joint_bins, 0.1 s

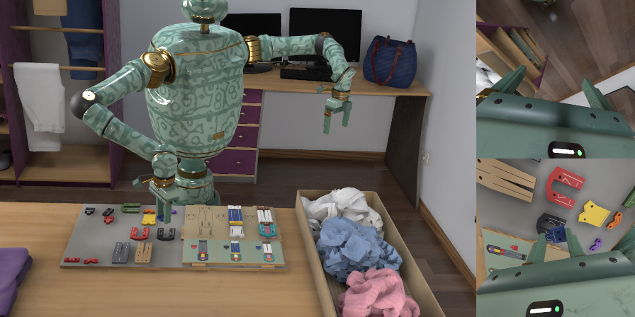R joints 64 81 -90 113 93 -76 -23, 342 -418 77, 0 -1 -100, -99 15 0, 37. L joints 107 60 -108 105 123 -98 73, 457 326 240, 0 0 -100, 0 100 0, 110. Torso joints 382. Base. Camera 1563 -1374 1042, -62 65 -43, 71 71 6

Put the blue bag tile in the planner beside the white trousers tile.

131 112 129 126 128 117 156 75 128 128 128 128 128 128 128 255 128 128 128 128
